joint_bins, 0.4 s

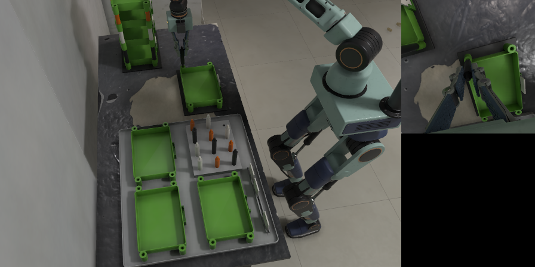R joints 51 62 29 59 -29 66 -113, 549 -393 131, -1 -1 -100, -100 0 1, 15. Torso joints 370. Base. Camera 653 800 1128, -9 -60 -80, -99 16 -1

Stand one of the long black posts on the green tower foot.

128 131 127 128 127 125 128 0 128 128 128 128
